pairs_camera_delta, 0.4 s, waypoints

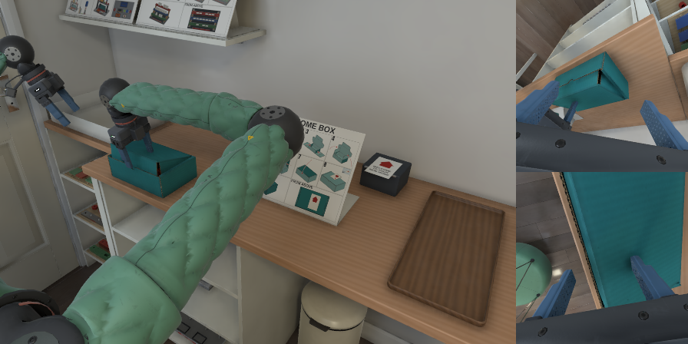R -360 -48 1153, 10 77 63, 54 -57 61, 75. L -565 -174 1141, 45 73 51, -18 -49 85, 110. Base. Camera 661, 1 -86 -51

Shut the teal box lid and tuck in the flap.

R: position x=-3 y=+9 z=+1 rotation rx=-8.4 ry=-2.9 rz=+5.0 grip=-1 | L: position x=-1 y=+0 z=+0 rotation rx=+0.0 ry=+0.0 rz=-0.1 | base forward=+0 left=+0 turn_left=+0.0
